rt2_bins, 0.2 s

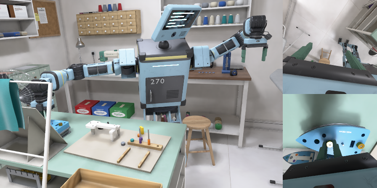R 362 -730 962, 1 0 -100, 12 99 0, 18. L 315 485 1226, 0 0 -100, 0 -100 0, 110. Base. Camera 1521 -241 1460, -95 5 -31, 7 100 -5

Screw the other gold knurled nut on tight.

0 128 128 128 128 128 127 255 128 128 128 128 128 128 0 128 128 128
